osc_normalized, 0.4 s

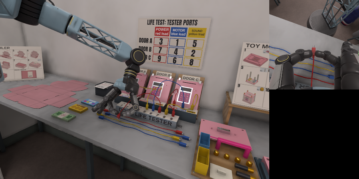R 481 391 70, -36 -46 -81, -88 46 13, 5, tips 0 -17 157, 30 101 174, 0 12 160, -30 96 176. Base. Camera 375 -188 402, 27 90 -34, 96 -27 5

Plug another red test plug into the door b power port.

[0.000, 0.225, 0.503, 0.399, -0.231, -0.019, 1.00, 0.000, 0.000, 0.000, 0.000, 0.000, 0.000, 0.000, 0.001, 0.003, 0.000, -0.007, 0.005, 0.000, 0.000, 0.000]
